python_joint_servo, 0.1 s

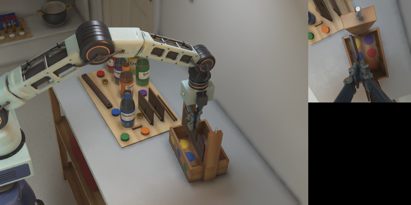R joints 16 53 13 66 -12 63 -86, 648 -96 168, -1 0 -100, 99 -11 -1, 4. Torso joints 437. Base. Camera 35 -1055 1309, 32 66 -68, 91 -41 3
arm.servo_j([0.273, 0.923, 0.225, 1.158, -0.204, 1.093, -1.502])
arm.gripper.move(0.004)
torso.move(0.437)
base.move(0.000, 0.000, 0.000)

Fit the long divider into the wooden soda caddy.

arm.servo_j([0.261, 0.976, 0.223, 1.056, -0.207, 1.129, -1.507])
arm.gripper.move(0.000)
